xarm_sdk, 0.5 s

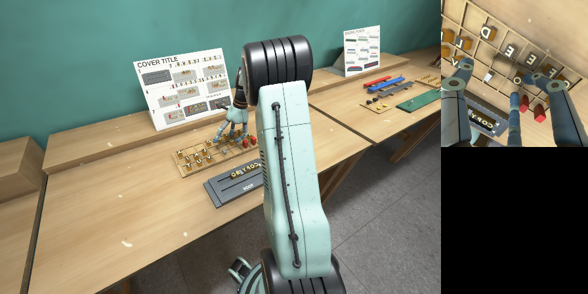R 367 -361 58, 8 17 -98, -38 -91 -19, 72, tips 0 -82 147, 21 12 147, -21 13 147. Base. Camera 28 146 577, 45 -57 -69, -78 -62 0
arm.set_servo_cartesian([367.5, -360.8, 57.7, -169.3, -0.4, -22.7])
arm.set_gripper_position(429)
arm.move_thumb(0.0, -82.1, 146.5)
arm.move_index(21.4, 12.5, 146.8)
arm.move_middle(-21.3, 12.8, 146.8)
base.move(0.0, 0.0, 0.0)

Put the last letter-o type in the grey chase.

arm.set_servo_cartesian([373.0, -356.0, 42.2, -168.8, -0.6, -21.2])
arm.set_gripper_position(428)
arm.move_thumb(0.0, -81.8, 146.7)
arm.move_index(21.6, 12.7, 146.9)
arm.move_middle(-21.7, 13.3, 146.8)
